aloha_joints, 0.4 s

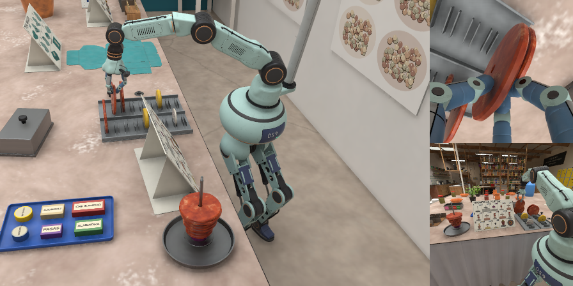R joints 117 58 48 9 72 -10, -333 -634 209, -5 -11 -99, -34 -93 12, 5, tips 0 -17 146, 7 4 145, -5 4 146. Torso joints 238. Base. Camera 1196 -1258 1060, -65 51 -56, 58 81 6
[2.045, 1.005, 0.833, 0.165, 1.258, -0.167, 0.04, 0.000, -0.017, 0.146, 0.007, 0.004, 0.145, -0.005, 0.004, 0.146, 0.238, 0.000, 0.000, 0.000]

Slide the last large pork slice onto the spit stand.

[1.938, 0.765, 1.065, 0.164, 1.097, -0.139, 0.00, 0.000, -0.009, 0.143, 0.001, 0.000, 0.140, 0.004, -0.002, 0.140, 0.238, 0.000, 0.000, 0.000]
